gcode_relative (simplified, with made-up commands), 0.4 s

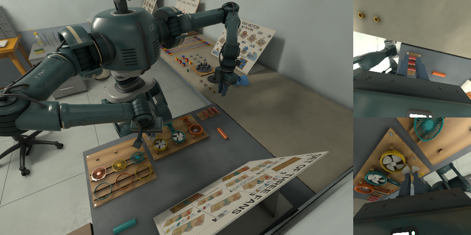R 312 -130 59, -28 25 -93, -68 -73 0, 10. L 361 284 91, 0 -1 -100, 97 -25 0, 19. Base. Camera 730 -356 592, -54 48 -69, 67 74 -2

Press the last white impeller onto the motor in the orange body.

T1 G91 G1 X42.4 Y83.2 Z1.7 A0.0 B0.0 C0.0 S0.0
